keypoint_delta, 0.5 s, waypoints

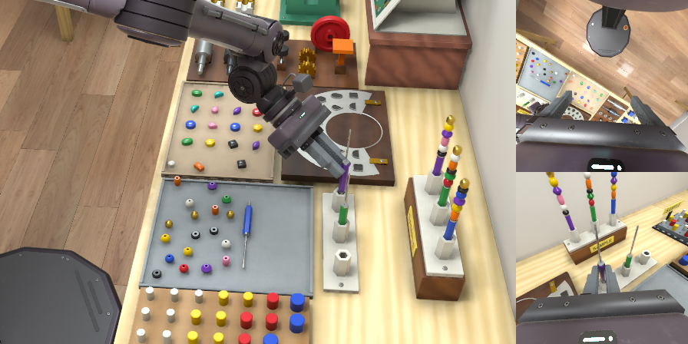R 154 820 875, 72 52 -46, -55 1 -84, 12. L -278 509 1105, 0 100 0, -42 0 91, 110. Base. Camera 922, 1 69 72, 100 -2 0

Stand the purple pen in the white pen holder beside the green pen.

R500524500497501496502501503 L500500500 B500500500
